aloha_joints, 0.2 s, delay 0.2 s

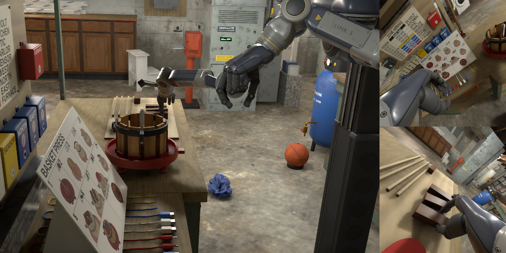R joints 14 43 37 45 -66 -60 70, 505 -577 41, 0 -13 -99, -8 -99 13, 63, tips 14 29 125, 22 69 128, 4 145 110, -15 129 112, -32 113 96. L joints 93 87 -67 130 80 -80 37, 371 298 351, 0 0 -100, -100 1 0, 28, tips 15 -26 125, 24 -69 125, 6 -68 125, -9 -40 66, -21 -39 60. Torso joints 730. Base. Camera 592 1217 621, -11 -93 -34, -99 11 4
[1.618, 1.512, -1.178, 2.276, 1.393, -1.393, 0.644, 0.29, 0.015, -0.026, 0.125, 0.024, -0.069, 0.125, 0.006, -0.068, 0.125, -0.009, -0.040, 0.066, -0.021, -0.039, 0.060, 0.236, 0.742, 0.648, 0.780, -1.144, -1.042, 1.227, 0.65, 0.014, 0.029, 0.125, 0.022, 0.069, 0.128, 0.004, 0.145, 0.110, -0.015, 0.129, 0.112, -0.032, 0.113, 0.096, 0.730, 0.000, 0.000, 0.000]

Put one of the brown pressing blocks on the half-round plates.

[1.617, 1.512, -1.178, 2.275, 1.393, -1.393, 0.644, 0.29, 0.015, -0.026, 0.125, 0.024, -0.069, 0.125, 0.006, -0.067, 0.125, -0.010, -0.040, 0.065, -0.021, -0.039, 0.060, 0.224, 0.737, 0.651, 0.808, -1.131, -1.052, 1.202, 0.48, 0.019, 0.051, 0.118, 0.021, 0.056, 0.125, 0.004, 0.145, 0.110, -0.015, 0.129, 0.112, -0.032, 0.114, 0.095, 0.730, 0.000, 0.000, 0.000]
